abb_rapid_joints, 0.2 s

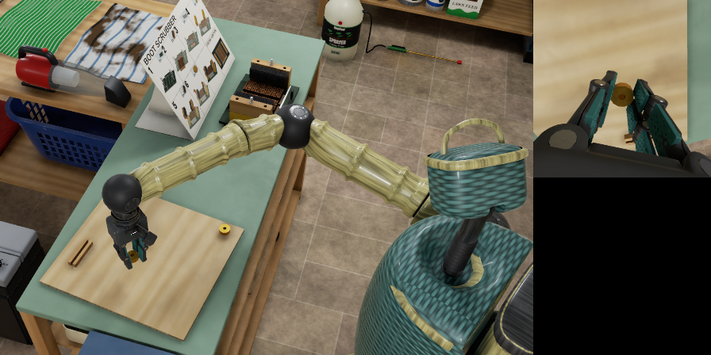R joints 100 -6 94 75 98 95 -86, 690 332 87, 1 0 -100, 22 98 0, 26. Torso joints 491. Camera -99 867 1417, 40 -53 -75, -76 -65 5
MoveAbsJ [99.9,-5.6,93.7,74.5,98.3,95.1,-86.4], vmax, fine, tool0;
g_MoveTo 26.1;
Set_torso [490.5];

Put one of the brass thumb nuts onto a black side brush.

MoveAbsJ [100.6,-5.8,94.3,74.0,98.7,95.9,-86.6], vmax, fine, tool0;
g_MoveTo 0.6;
